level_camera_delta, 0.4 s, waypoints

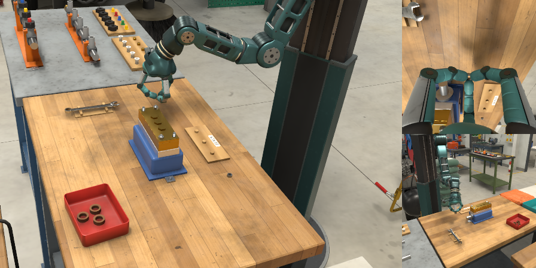R -68 732 1280, 0 100 1, 100 0 -4, 8, tips 0 -12 136, 10 6 136, -11 6 136. Base. Camera 807, 5 55 83, 100 -9 0

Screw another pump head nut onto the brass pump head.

R490460450500486500492t500507495i492494494m508494493 B500500501
